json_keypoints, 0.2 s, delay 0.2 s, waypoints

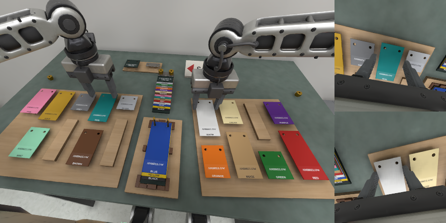R 428 -80 26, 0 0 -100, 9 -100 0, 57. L 421 246 52, 0 0 -100, 1 -100 0, 63. Base. Head 6 52. Camera 115 8 375, 62 7 -78, 11 -99 0
{"right": {"points": [427.6, -80.0, 145.9, 424.1, -41.5, 25.9, 431.0, -118.5, 25.9]}, "left": {"points": [420.9, 246.8, 172.3, 421.6, 204.7, 52.4, 420.6, 288.0, 52.1]}, "base": [0.0, 0.0, 0.000], "head": [0.108, 0.901]}

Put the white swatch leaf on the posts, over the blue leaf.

{"right": {"points": [422.2, -75.5, 184.4, 418.8, -37.9, 64.6, 425.6, -111.9, 64.3]}, "left": {"points": [421.4, 246.0, 172.8, 421.2, 204.4, 52.8, 420.0, 287.7, 52.8]}, "head": [0.113, 0.898]}
